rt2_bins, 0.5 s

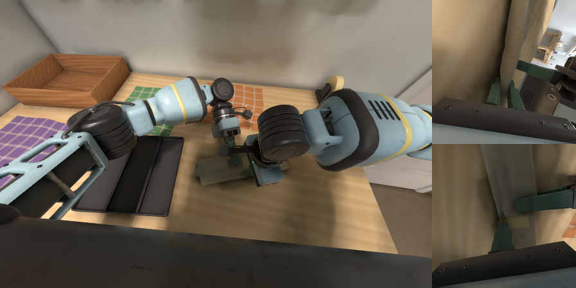R 400 -80 29, 13 3 -99, 95 28 13, 0. L 436 -27 22, -79 -28 -55, -52 -18 83, 15. Base. Head 5 55. Camera 208 6 430, 57 5 -82, 9 -100 0

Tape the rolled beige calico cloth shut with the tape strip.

0 120 125 127 126 136 128 254 128 128 128 128 128 128 229 128 128 128 128 128
